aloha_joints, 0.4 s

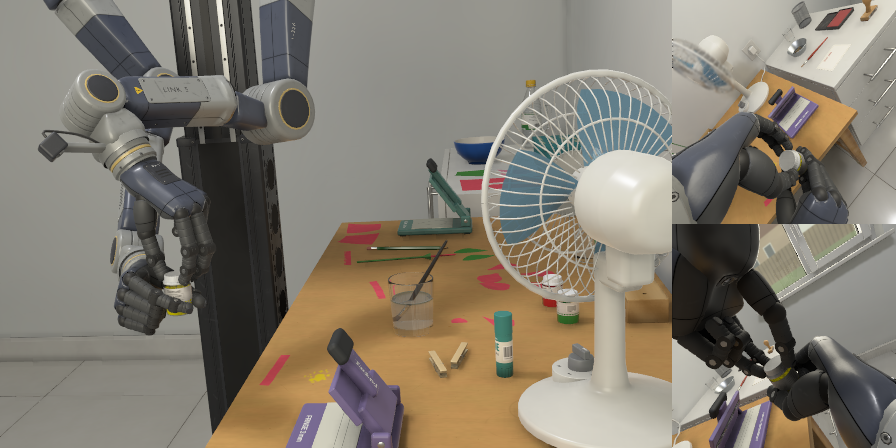R joints -81 30 103 43 111 -42 -92, 497 111 145, 43 86 -28, 90 -39 20, 0, tips 23 34 122, 17 52 122, 7 46 60, -10 43 55, -22 42 50. L joints -20 27 -18 69 -29 -104 101, 486 96 189, 0 0 -100, -34 -94 0, 24, tips 15 -27 124, 24 -67 125, 6 -67 125, -11 -43 56, -22 -41 51. Torso joints 757. Camera 1439 460 462, -96 -16 -22, -15 99 -8
[-0.353, 0.473, -0.308, 1.206, -0.498, -1.817, 1.755, 0.25, 0.015, -0.027, 0.124, 0.024, -0.067, 0.125, 0.006, -0.067, 0.125, -0.011, -0.043, 0.056, -0.022, -0.041, 0.051, -1.421, 0.526, 1.801, 0.755, 1.937, -0.728, -1.601, 0.00, 0.023, 0.034, 0.122, 0.017, 0.052, 0.122, 0.007, 0.046, 0.060, -0.010, 0.043, 0.055, -0.022, 0.042, 0.050, 0.757]

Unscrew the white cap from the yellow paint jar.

[-0.352, 0.472, -0.308, 1.207, -0.496, -1.815, 1.755, 0.34, 0.015, -0.022, 0.124, 0.024, -0.071, 0.125, 0.007, -0.072, 0.125, -0.010, -0.043, 0.056, -0.022, -0.041, 0.052, -1.422, 0.527, 1.802, 0.756, 1.938, -0.728, -1.601, 0.00, 0.020, 0.063, 0.109, 0.021, 0.030, 0.111, 0.007, 0.046, 0.062, -0.011, 0.043, 0.056, -0.021, 0.041, 0.051, 0.757]
